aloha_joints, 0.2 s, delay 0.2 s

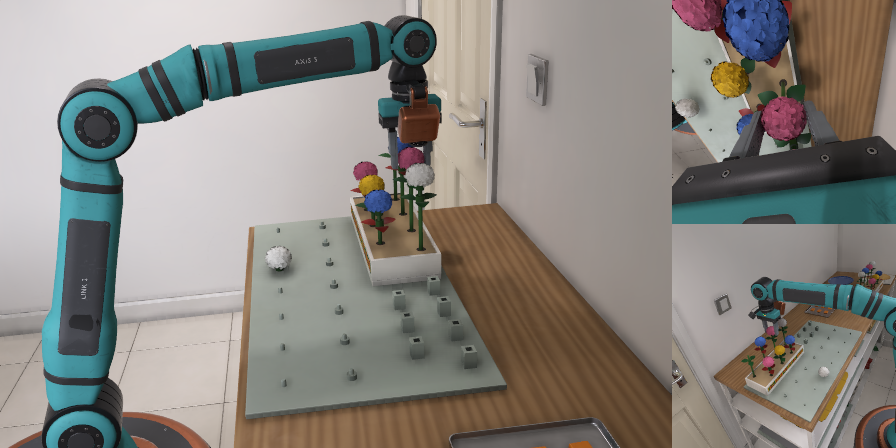R joints -13 9 78 0 93 99, 732 154 207, 0 0 -100, 100 6 0, 52. Camera 572 -1054 595, 1 92 -39, 100 -3 -7
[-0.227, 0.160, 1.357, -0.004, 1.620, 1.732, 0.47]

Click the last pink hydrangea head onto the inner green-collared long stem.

[-0.228, 0.160, 1.365, -0.004, 1.612, 1.733, 0.41]
